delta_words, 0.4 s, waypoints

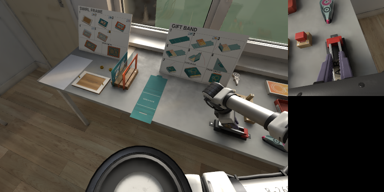R 417 557 265, 65 71 -26, -37 -1 -93, 15. Base. Camera 616, 0 79 61, 100 0 0

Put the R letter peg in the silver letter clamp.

R right 0 tipaway 0 open 13 B500500500
